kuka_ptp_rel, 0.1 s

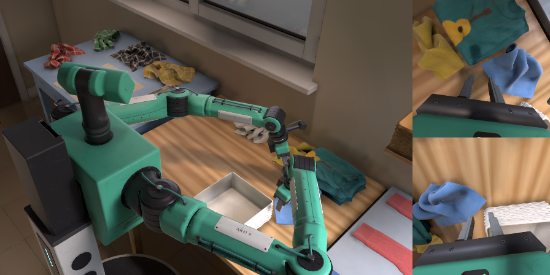R joints 92 77 -94 118 -83 78 -51, 486 -366 93, 4 21 -98, -100 -1 -4, 34. L joints 84 -13 -83 56 76 -75 24, 658 -247 93, 20 -26 -95, -71 -71 4, 34. Torso joints 510. Base. Camera -335 -861 1114, 54 57 -62, 73 -69 0

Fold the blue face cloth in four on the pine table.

R: PTP_REL {A1 -0.78, A2 -0.01, A3 -0.30, A4 -0.05, A5 -0.78, A6 -0.99, A7 0.47}
L: PTP_REL {A1 -0.51, A2 -1.82, A3 -0.08, A4 -2.98, A5 -0.24, A6 0.74, A7 -1.13}
